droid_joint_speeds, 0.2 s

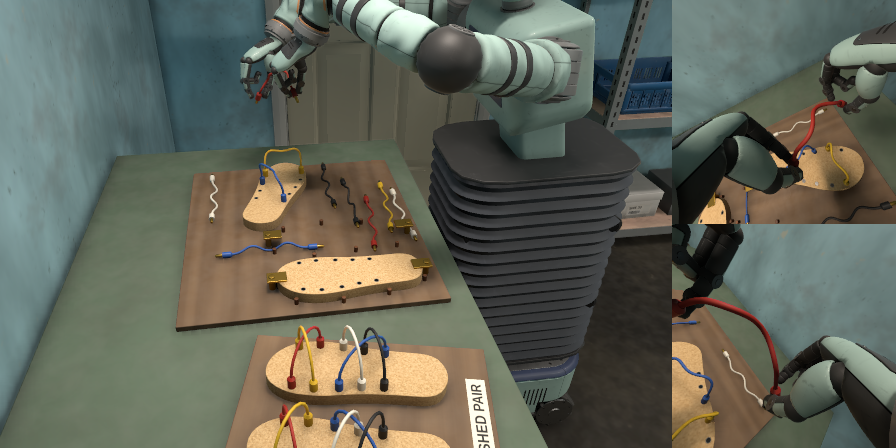R joints 94 40 -58 90 82 -75 73, 619 26 204, 7 25 -97, 91 38 17, 8, tips 13 25 104, 13 55 105, 5 37 62. L joints 108 64 -70 104 115 -98 116, 550 115 239, -16 -29 -94, -94 -24 23, 1, tips 13 -30 104, 13 -48 106, 5 -38 53. Torso joints 172. Base. Camera 593 1162 632, -10 -82 -56, -99 12 0

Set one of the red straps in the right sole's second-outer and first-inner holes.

[0.00, 0.00, 0.00, 0.00, 0.00, 0.00, -0.01, 0.92, -0.003, -0.005, -0.001, 0.000, 0.000, 0.000, 0.000, 0.000, 0.000, 0.00, 0.00, 0.00, 0.00, 0.00, 0.00, 0.00, 1.00, 0.000, 0.000, 0.000, 0.000, 0.000, 0.000, 0.000, 0.000, 0.000, 0.000, 0.000, 0.000, 0.00]
